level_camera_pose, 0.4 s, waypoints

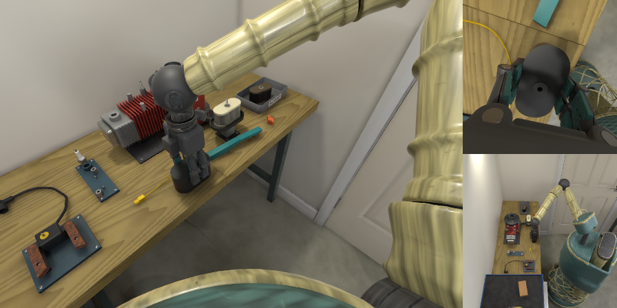R -106 455 384, 0 100 0, 72 0 -69, 57. Base. Camera 501, 0 72 69, 100 0 0
R474614346500600500572500431057 B500500500

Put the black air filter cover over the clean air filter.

R474609346500600500572500431054
